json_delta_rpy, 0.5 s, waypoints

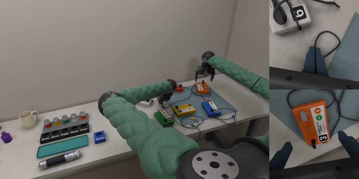R 1007 -373 96, 22 -9 -97, 38 92 0, 102. L 955 0 23, 45 13 -88, 27 -96 0, 1. Camera -66 406 845, 82 -18 -54, -26 -96 -8

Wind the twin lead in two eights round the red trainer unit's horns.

{"right": {"position": {"x": -0.5, "y": -0.1, "z": 0.5}}, "left": {"position": {"x": -10.9, "y": -0.5, "z": 111.1}, "rotation": {"roll": -1.3, "pitch": 0.1, "yaw": -2.4}, "grip": 0.00}}
